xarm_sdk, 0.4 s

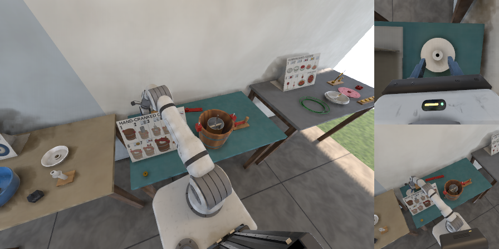R 762 155 809, -1 43 -90, 100 0 -1, 56. Base. Camera -7 117 1564, 57 -27 -77, -43 -90 0
arm.set_servo_cartesian([761.9, 155.4, 809.5, -179.6, -25.3, 90.0])
arm.set_gripper_position(434)
base.move(0.0, 0.0, 0.0)

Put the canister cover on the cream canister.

arm.set_servo_cartesian([763.0, 161.5, 803.2, -179.7, -25.1, 89.9])
